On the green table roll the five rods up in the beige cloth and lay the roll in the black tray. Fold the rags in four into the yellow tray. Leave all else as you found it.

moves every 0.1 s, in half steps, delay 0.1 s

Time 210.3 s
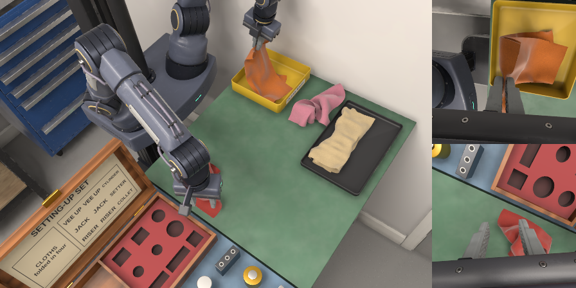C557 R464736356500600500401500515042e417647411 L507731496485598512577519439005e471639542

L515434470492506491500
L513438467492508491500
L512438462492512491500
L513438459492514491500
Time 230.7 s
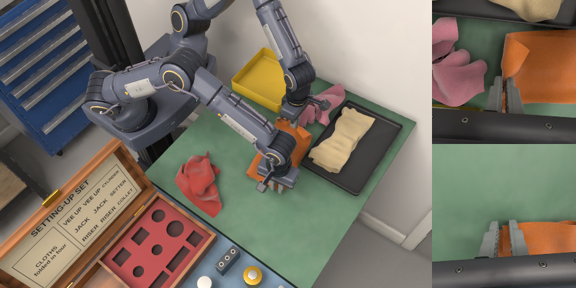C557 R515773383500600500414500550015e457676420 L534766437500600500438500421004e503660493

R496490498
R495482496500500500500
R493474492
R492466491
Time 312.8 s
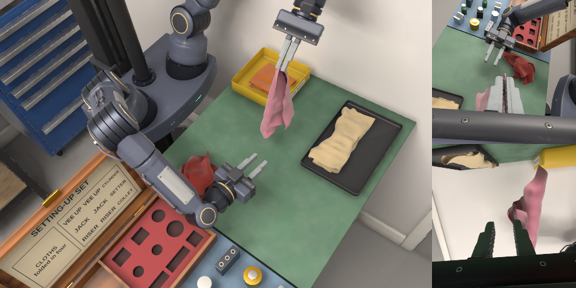C557 R504738390569509571428500570026e419676379 L518682420456571445413482546003e502652518

hold
hold
hold
hold
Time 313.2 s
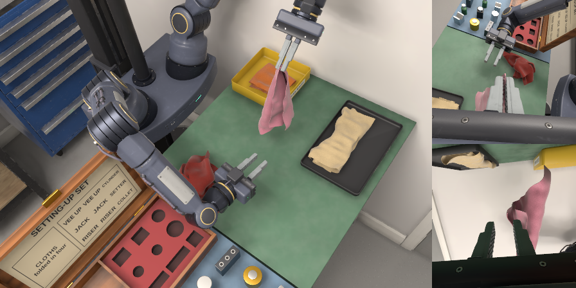C557 R504738390569509571428500570026e419676379 L518682420456571445413482546003e502652518

hold
hold
hold
hold
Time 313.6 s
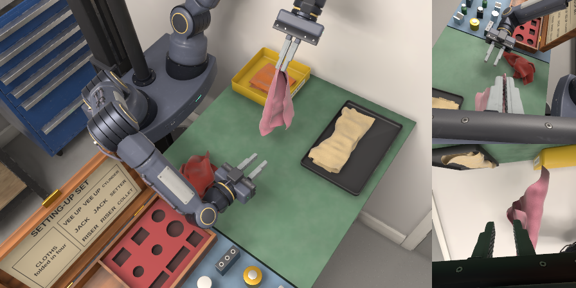C557 R504738390569509571428500570026e419676379 L518682420456571445413482546003e502652518

hold
hold
hold
hold
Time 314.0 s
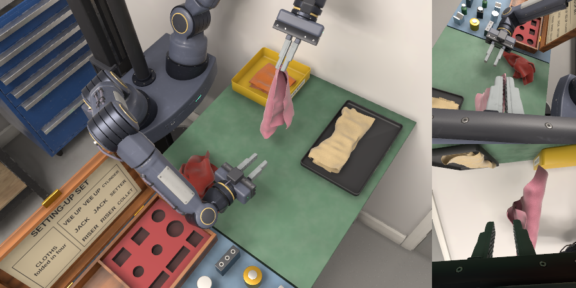C557 R504738390569509571428500570026e419676379 L518682420456571445413482546003e502652518

hold
hold
R502496508
R505494516
R510492529
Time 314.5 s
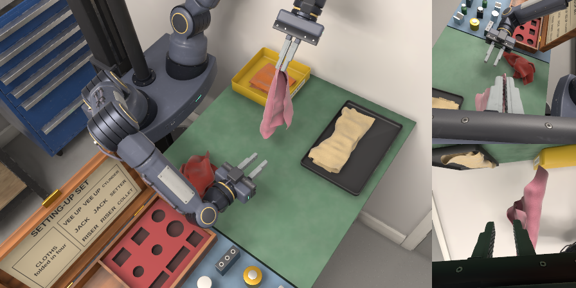C557 R505738391569509571428500570026e419675380 L518682420456571445413482546003e502652518

R515490540e512486516
R517488548
R515490547
R509490546
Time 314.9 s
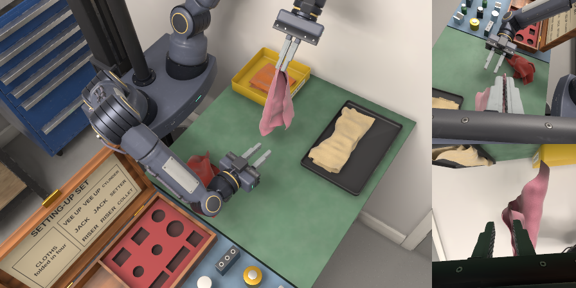C557 R508736399569509571428500570026e421673382 L518682420456571445413482546003e502652518

R506490545
R505490544
R503492540
R504494537
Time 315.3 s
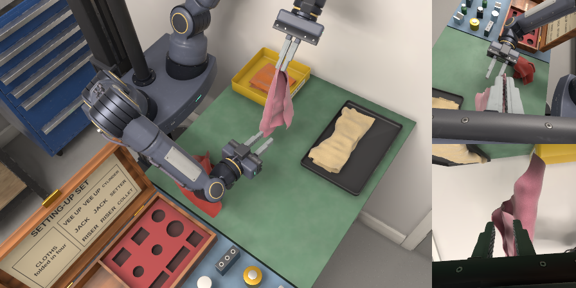C557 R509734408570509571428500570026e421669385 L518682420456571445413482546003e502652518

R506494534
R509496527
R511498522
R514500520
